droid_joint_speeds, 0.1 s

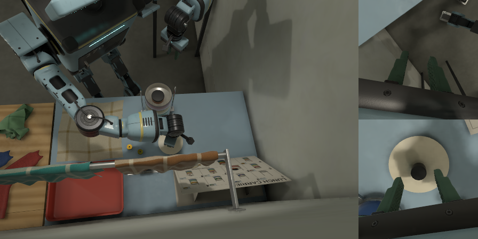R joints 109 6 -96 61 -93 79 -154, 590 -25 60, 0 1 -100, 49 -87 -2, 54. L joints 143 54 -100 138 109 -87 0, 332 206 251, 0 0 -100, -99 -13 0, 34. Torso joints 404. Base. Camera 762 -284 1106, -20 32 -93, 69 72 10

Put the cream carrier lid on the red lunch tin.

[-0.01, -0.01, 0.00, -0.01, 0.00, -0.01, -0.01, 0.51, 0.00, 0.00, 0.00, 0.00, 0.00, 0.00, 0.00, 0.69, 0.000, 0.000, 0.000, 0.00]
